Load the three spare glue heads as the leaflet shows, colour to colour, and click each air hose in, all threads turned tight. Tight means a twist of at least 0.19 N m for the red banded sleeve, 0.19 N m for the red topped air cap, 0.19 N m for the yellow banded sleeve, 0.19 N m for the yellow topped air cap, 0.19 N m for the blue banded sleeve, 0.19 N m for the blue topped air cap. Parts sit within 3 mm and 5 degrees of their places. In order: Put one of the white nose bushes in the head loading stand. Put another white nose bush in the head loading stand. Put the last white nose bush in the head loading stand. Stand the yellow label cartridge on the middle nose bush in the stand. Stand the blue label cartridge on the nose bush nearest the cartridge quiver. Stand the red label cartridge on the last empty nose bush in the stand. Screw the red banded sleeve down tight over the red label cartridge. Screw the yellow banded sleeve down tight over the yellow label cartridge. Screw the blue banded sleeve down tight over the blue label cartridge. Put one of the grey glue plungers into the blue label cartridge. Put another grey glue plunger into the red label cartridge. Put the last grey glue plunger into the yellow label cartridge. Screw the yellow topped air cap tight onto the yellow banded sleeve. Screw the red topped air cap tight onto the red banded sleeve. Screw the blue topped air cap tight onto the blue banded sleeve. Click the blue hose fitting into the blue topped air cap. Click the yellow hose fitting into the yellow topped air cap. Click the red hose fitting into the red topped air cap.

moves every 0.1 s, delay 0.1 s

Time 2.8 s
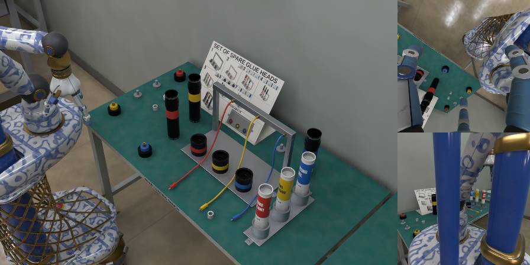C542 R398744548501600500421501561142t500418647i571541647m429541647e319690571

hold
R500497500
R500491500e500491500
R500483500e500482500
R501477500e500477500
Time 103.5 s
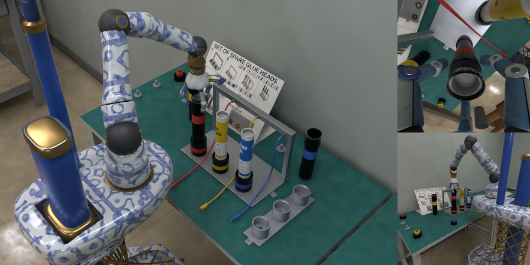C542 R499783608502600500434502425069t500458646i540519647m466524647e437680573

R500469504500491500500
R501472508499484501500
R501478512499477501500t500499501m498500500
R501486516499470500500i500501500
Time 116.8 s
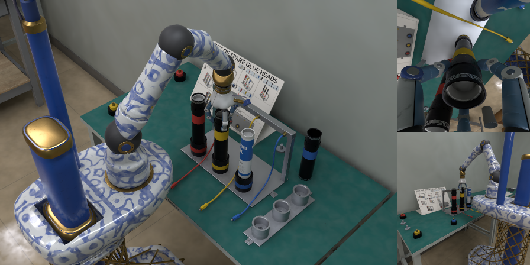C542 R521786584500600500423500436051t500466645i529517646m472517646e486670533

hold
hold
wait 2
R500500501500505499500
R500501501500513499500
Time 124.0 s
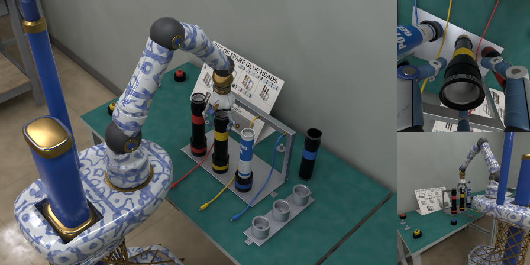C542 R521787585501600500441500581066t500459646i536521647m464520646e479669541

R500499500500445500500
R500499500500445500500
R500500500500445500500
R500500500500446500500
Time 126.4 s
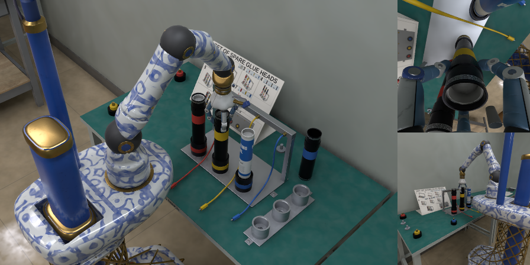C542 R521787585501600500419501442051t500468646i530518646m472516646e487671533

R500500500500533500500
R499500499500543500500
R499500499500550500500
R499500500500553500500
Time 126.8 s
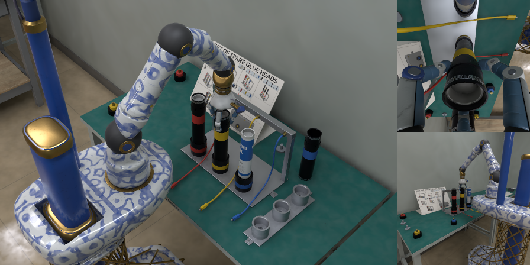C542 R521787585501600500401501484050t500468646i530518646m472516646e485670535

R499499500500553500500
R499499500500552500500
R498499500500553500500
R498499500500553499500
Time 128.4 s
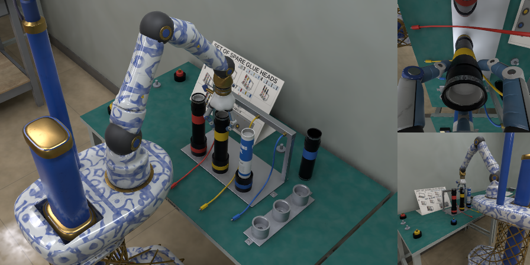C542 R521788584500600500599500515050t500467646i530518646m471516646e471670550

R500498502500553500500
R500498502500553499500
R500498502500553499500
R501498502500553500500
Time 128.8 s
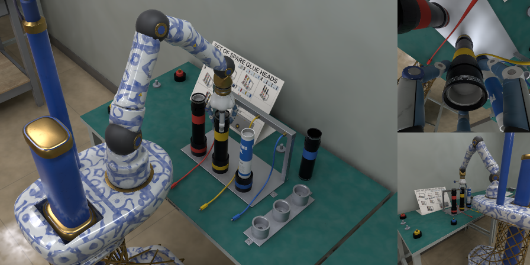C542 R521788584500600500581500441050t500468646i530518646m472516646e467671555

R501498502500553500500
R501498501500554499500
R501498501500554499500
R501498501500553500500
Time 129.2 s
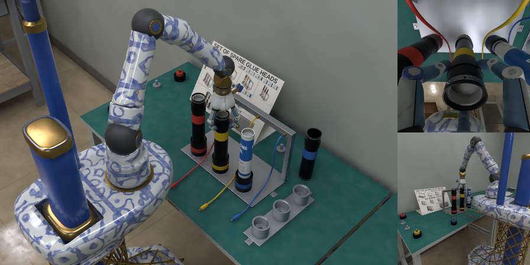C542 R521788584500600500515500401050t500468646i530518646m472516646e464672559

R501498501500552500500e488508517
R501498500500553500500
R500498500500552500500
R501498500500547500500
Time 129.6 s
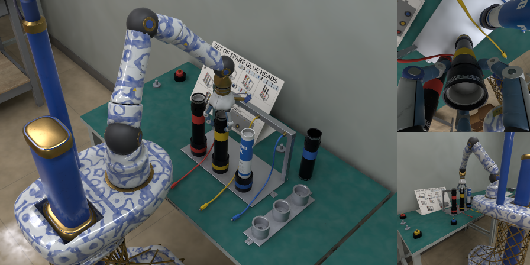C542 R521788585500600500441500419051t500468646i532516646m474517646e459676566

R501498499500538500500i460478477m533477478
R501498498500523500500i458481476m530475478
R499500499500489500500i454486476m526470479
R499499500i454489476m524467478
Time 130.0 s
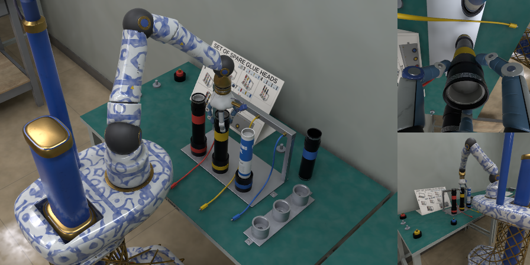C542 R521788585501600500408501461051t500468646i536508646m480523645e455679570

hold
Ri459485478m531469476
hold
R499499502500501501500
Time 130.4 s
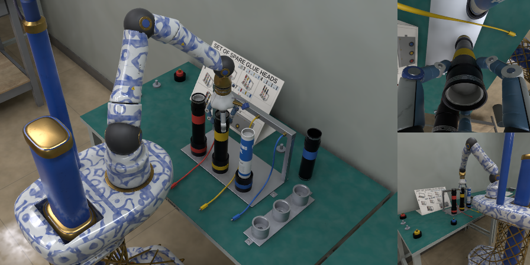C542 R521788584501600500415501447051t500468646i532513646m474520646e456678569

R498499502500504501500i459486478m531468476
R498499502500506500500
R498499502500507500500i458488478m530467476
R499500500500499500500i457489478m529465476
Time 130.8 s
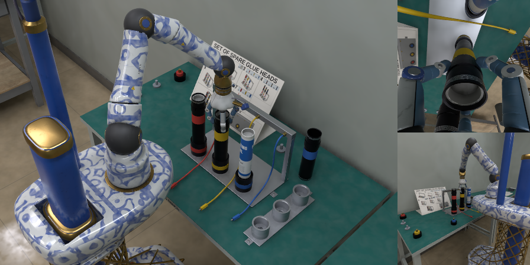C542 R521788584501600500413501451051t500468646i533512646m475521646e456678569

Ri456491477m527464476
hold
hold
Ri457491477m528464475
Rt501526490i463490483m525469481
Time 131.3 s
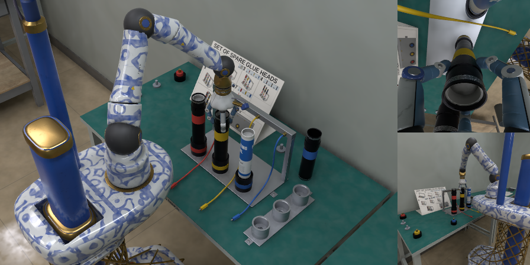C542 R521788584501600500414501449051t500467646i532513646m474520646e456678569

R499499501t500510497i486496496m510487495
R499498501t500499500i501500500m500500501
Rt500499500i501501500m499500500
R499497501t500499500i500501500m498500500
R500495500t500499500i500501500m498500500
R500491500t500496500i502503500m495502500
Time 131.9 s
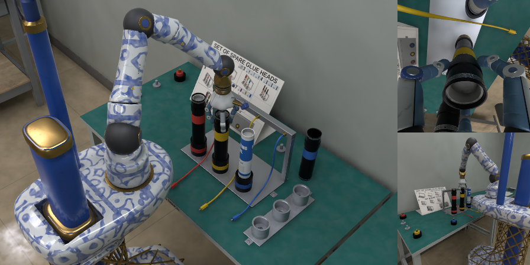C542 R521787585501600500413501450056t500465646i535514646m472521646e456678569

R500484500t500488500i507508500m489504500
R500477500t500484500i512512500m485505500
R503470498500497500500t500487500i510510500m487504500
R508467495500492500500i506505500m491503500
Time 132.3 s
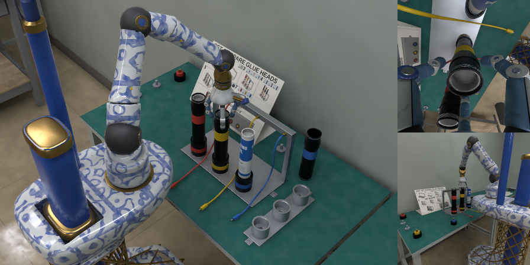C542 R521781585501600500413501450074t500454646i541521647m463524647e454675566

R516469491500485501500
R523474488499479501500i500501500m498500500
R530481484499472500500
R534489481500468500500
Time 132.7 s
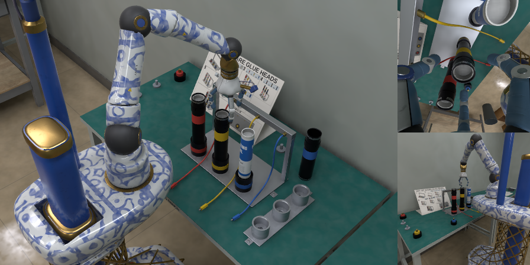C542 R527767581501600500425501433089t500447646i546526647m455527647e456671560

R538494479500466501500
R539498479500466500500
R540501479500465500500
R539504479501465500500
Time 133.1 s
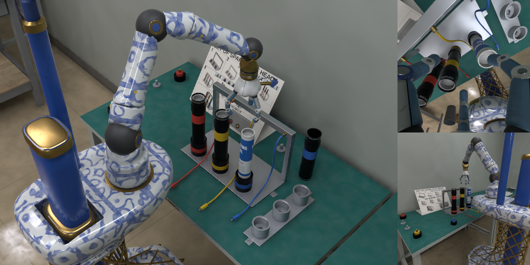C542 R543764573500600500466499406090t500447646i546527647m454526647e469673557

R540507478501466499500
R540509478501467499500
R536509481500471499500
R531509483500475499500
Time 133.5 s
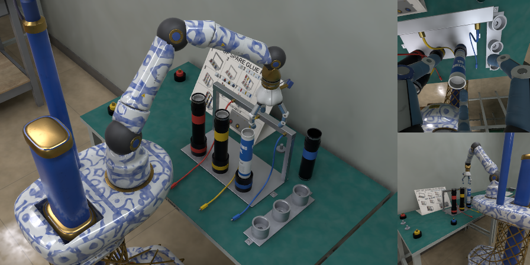C542 R560767564500600500516500401090t500447646i546527647m454526647e484679554

R522507488501482499500
R514505492501488500500
R507502497
R502500499500498499500
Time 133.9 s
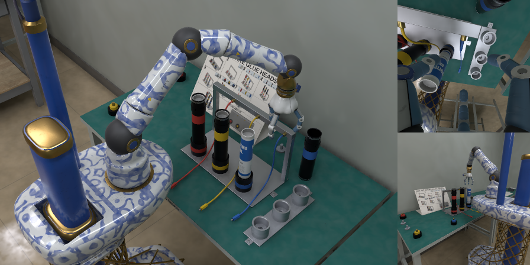C542 R571770559499600500543500410090t500447646i546527647m454526647e494684551

hold
hold
hold
B505502500
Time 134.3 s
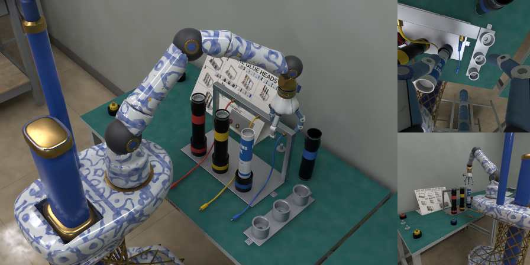C542 R571770559500600500545500411090t500447646i546527647m454526647e494684551

B513507500
B522513500
B529517500
B534519500
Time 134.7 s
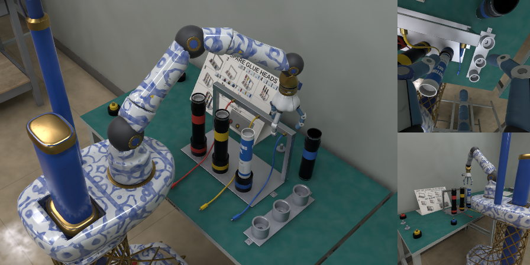C542 R573770564500600500545500411090t500447646i546527647m454526647e496684557

R501500500 B536520500
B534519500
B530517500
B522512500
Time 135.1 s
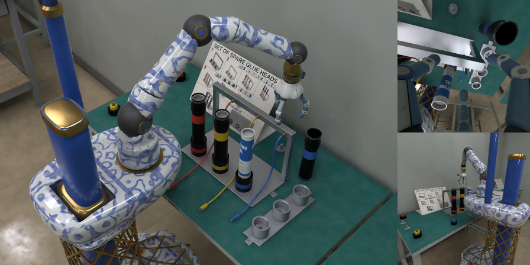C542 R579770581500600500545500411090t500447646i546527647m454526647e501684573

B513507500
hold
hold
hold
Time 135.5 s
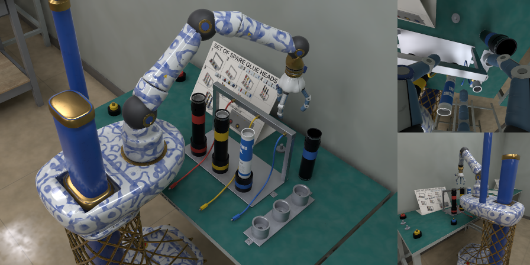C542 R581770587500600500545500411090t500447646i546527647m454526647e503684580

hold
R505502498500496500500
R511504495500492500500
R520508491500485500500
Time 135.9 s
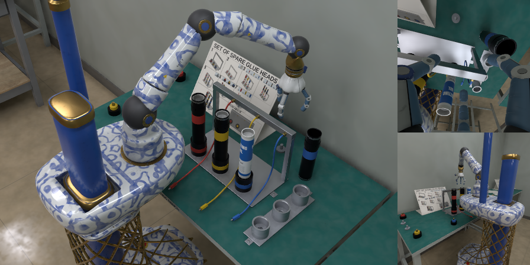C542 R581771587500600500547500412090t500447646i546527647m454526647e504684579

R527512488500478500500
R534516484500472500500
R537519483500469500500
R534519485501470500500
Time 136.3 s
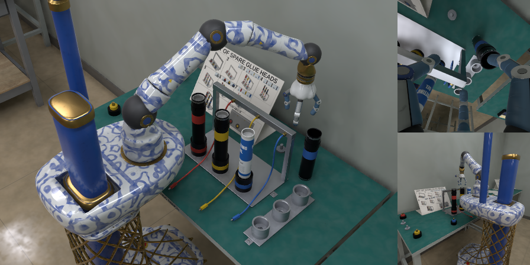C542 R593775582500600499571500430090t500447646i546527647m454526647e514693575

R529518488501473500500
R520513491501480499500
R512509495501488499500
R505504498
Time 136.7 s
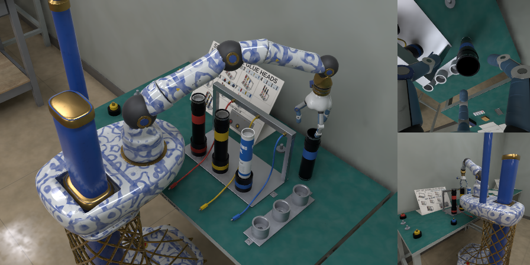C542 R605783577499600500592501462090t500447646i546527647m454526647e526706569

R502501499500499499500
hold
hold
R500505500500500500500t500503500i498498500m503499500
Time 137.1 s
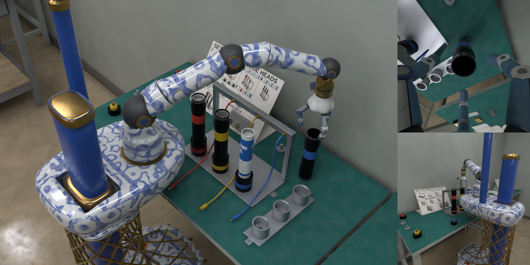C542 R606784577500600500594500466090t500447646i546527647m454526647e527707568

R500511499t500505500i496497500m504498500
R500520499t500505500m504498500
R500526499t500505500i496498500m504497500
R501530499t500505500i496498500m504497500
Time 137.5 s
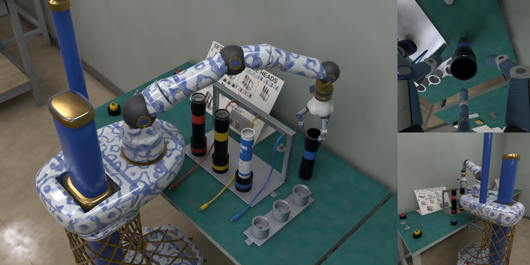C542 R606787576500600500594500466084t500451646i544525647m457525647e527709568

R500530500t500505500i496498500m504497500
R500523500t500505500i496498500m504498500
R500514500t500505500i496497500m504498500
R500507500t500505500i496497500m504498500
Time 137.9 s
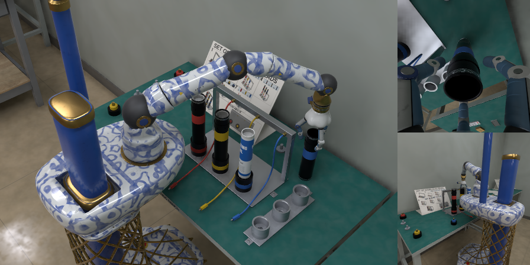C542 R606801576500600500594501466072t500457646i539522647m462522647e529714568

Rt500505500i496497500m504498500
Rt500505500i495498500m504498500
Rt500505500i495498500m504498500
Rt500505500i495498500m504497500
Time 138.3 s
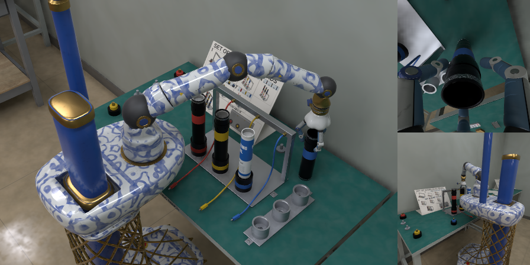C542 R606803576500600500594500466061t500463646i534519647m466520647e529715569

Rt500499500i495497500m504497500
Ri495497500m501500500
Rt500507498i492495497m509495497
Rt500522493i478488490m524487490
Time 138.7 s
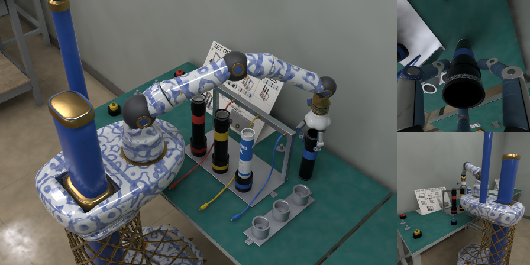C542 R606802576500600500594500466056t500464647i530517647m468518647e529715569

Rt500532487i464480479m537480480e501498493
Rt500533485i462478476m539478477e502495485
Rt500531485i462478476m539478476e504495480
R500499500e504496479
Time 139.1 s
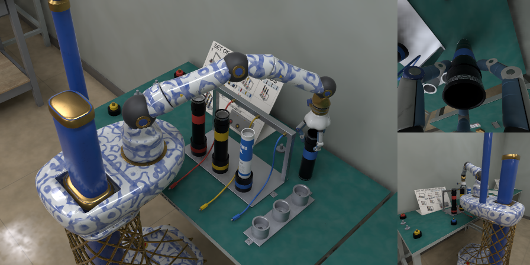C542 R606803576500600500594500466051t500468646i529517646m470517646e530714566

R500499500500499500500e504499479
Rt500530486e504501479
R500499501e504502479
Re504504479
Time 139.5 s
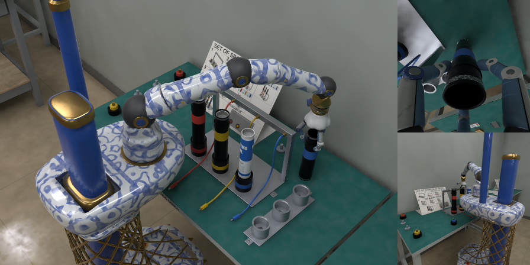C542 R606803576500600500594500467050t500468646i529517646m470518646e532713557

Re504506479
Re503507480
R500495500500499500500
R499490501500498500500
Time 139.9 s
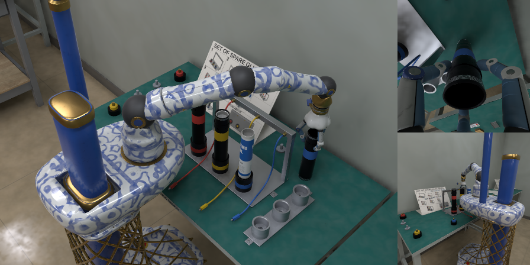C542 R606803576500600500594500467050t500468646i529517646m470518646e534716548

R499480503500493500500
R499470504500487500500e496489497
R498461506500480500500
R497455508500473500500i461479476
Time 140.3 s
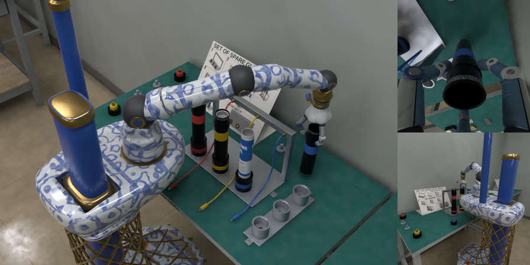C542 R606795577500600500597500477050t500468646i529517646m470518646e533713547

R496453510500468500500
R496453510500465501500
R495455509500464501500
R494456510500464501500
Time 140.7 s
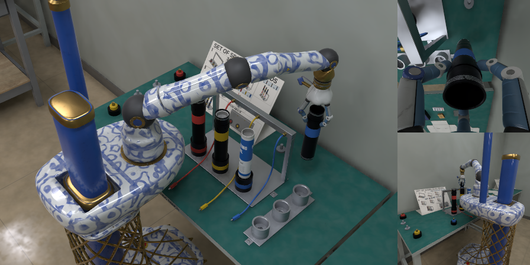C542 R605775581500600500598500522050t500468646i528517646m470518646e530706548

R493456509500464500500
R492457508500464500500
R490458507500464501500
R488459506500464501500m539479476
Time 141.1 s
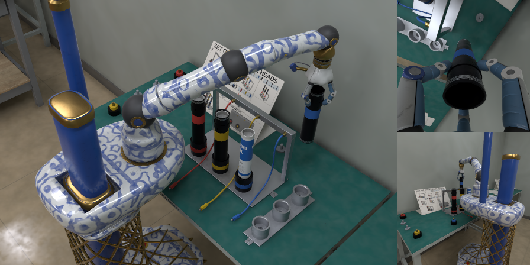C542 R602757584501600500573499569050t500468646i528517646m470518646e527701551

R485461504500464501500
R482462501500464500500
R478465498500463500500e487480488
R475468495500463501500e485478483
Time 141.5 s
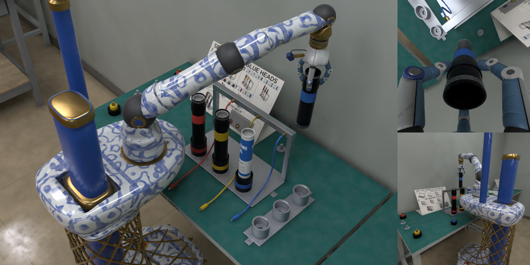C542 R596740586500600500527500596050t500469646i529517646m470518646e523695552

R471472492500463501500e481474478
R468477490500464501500e477472475
R465481488500463501500e473473473
R464484486500464501500e471475473
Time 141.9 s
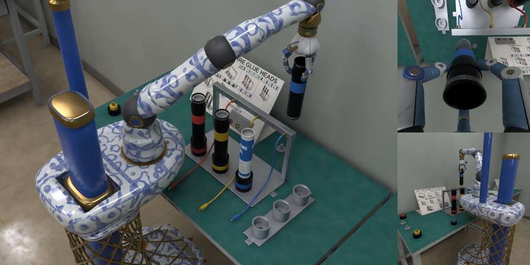C542 R584729583500600500473500596050t500469646i529517646m470518646e515684542

R463487484500464501500e469478473
R462490483500464501500e467480474
R461492482500464501500e466482476
R461493482500464502500i461480476m540479476e465484477
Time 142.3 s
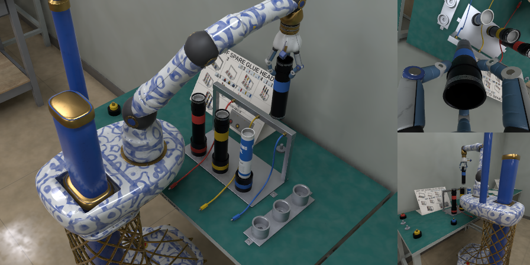C542 R568723576501600500427501568050t500469646i529517646m470518646e501674530

R462494482500463502500e466486479
R463495481500464501500e466489478
R465496483500467502500e472495476
R470496485500472502500e482502474
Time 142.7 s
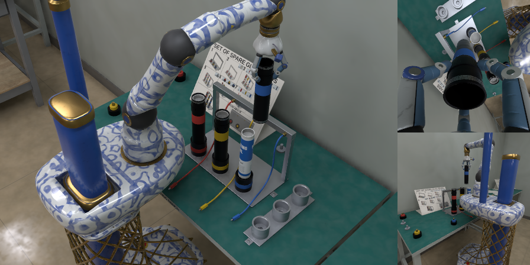C542 R552721568501600500402501520050t500469646i529517646m470518646e486667521

R479497489500479501500
R486498492501487501500
R493498496501493501500
R498499498500498501500
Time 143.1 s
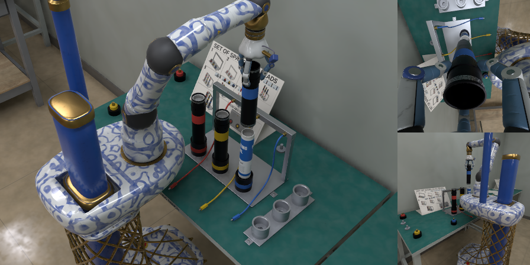C542 R542720563501600500401501487050t500469646i529517646m470518646e479668512

hold
hold
R501500499500500501500
R503503496
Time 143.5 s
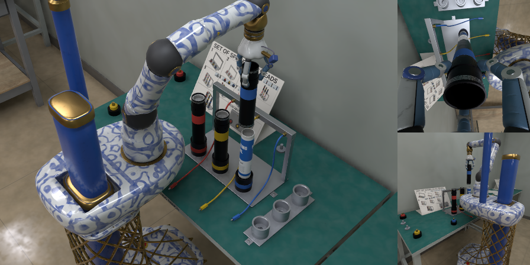C542 R542720563500600500401500486050t500469646i529517646m470518646e479668511

R505507494501500501500
R505510493i460481475m540479476
R504513495501500500500
R502514497
